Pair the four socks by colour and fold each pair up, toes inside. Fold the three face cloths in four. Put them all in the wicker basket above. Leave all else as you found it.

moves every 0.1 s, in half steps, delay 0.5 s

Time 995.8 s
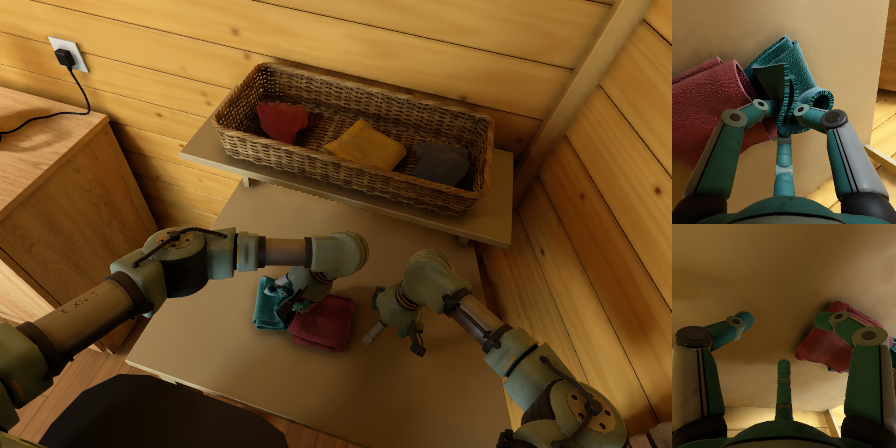C552 R541697339484599505405483525076t500454647i539523646m460523647e583625275 L490697355457590509410456504014t500514647i513493647m486493647e447635335

L513498497497502487500
L513498499497500485500
L513498497498500483500
L513498497498500483500
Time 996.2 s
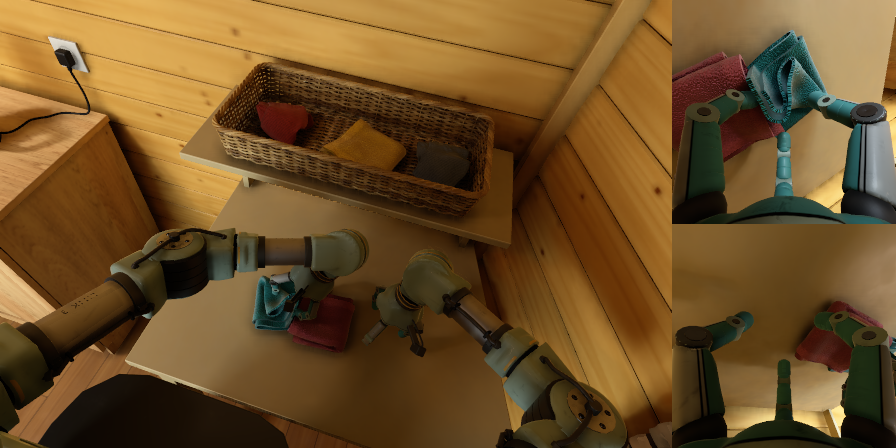C552 R541697339484599505405483525076t500454647i539523646m460523647e583625275 L492697356460591509409460504062t500539646i534480646m467481646e446636335

L515498495498500481500
L515498497498502481500
L515498497498500481500
L515498497498500481500
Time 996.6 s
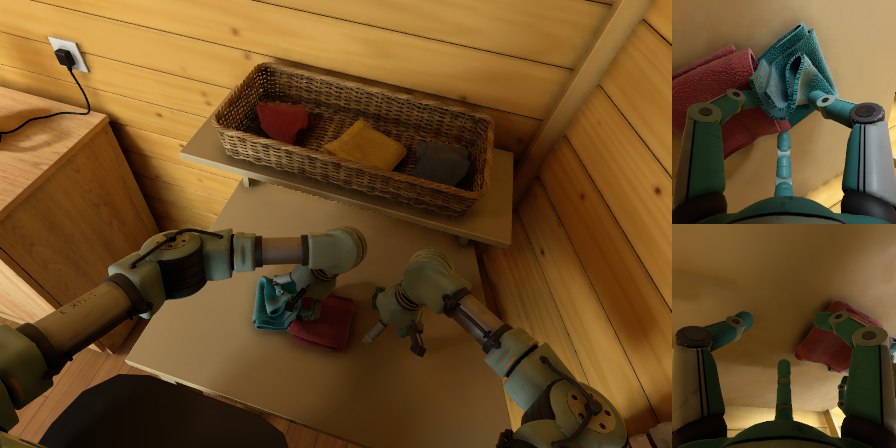C552 R541697339484599505405483525076t500454647i539523646m460523647e583625275 L494697355467594508406466505061t500538646i534481646m466480646e445637335

L513500495500500482500
L513500497500502482500
L513500497498502479500
L515498497498500479500
